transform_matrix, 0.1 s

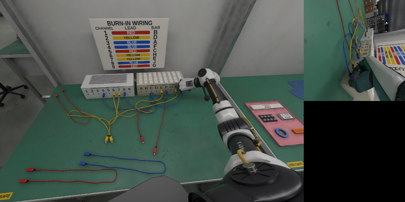R 576 -500 874, 56 -20 -80, 34 94 0, 8, tips 16 30 124, 15 63 125, 7 44 68, -10 41 61, -22 40 56. Base. Head -25 44. Camera 88 -40 1435, 62 -30 -73, -42 -91 2
matrix: -0.754 0.338 0.563 0.576 0.270 0.941 -0.204 -0.500 -0.599 -0.002 -0.801 0.874; gripper: 0.008; thumb: 0.016 0.030 0.124; index: 0.015 0.063 0.125; middle: 0.007 0.044 0.068; ring: -0.010 0.041 0.061; little: -0.022 0.040 0.056
base: 0.000 0.000 0.000
head: -0.437 0.769

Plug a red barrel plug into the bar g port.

matrix: -0.754 0.338 0.563 0.576 0.270 0.941 -0.204 -0.501 -0.599 -0.002 -0.801 0.874; gripper: 0.009; index: 0.015 0.064 0.125; middle: 0.007 0.043 0.074; ring: -0.010 0.039 0.064; little: -0.021 0.039 0.059
head: -0.435 0.769
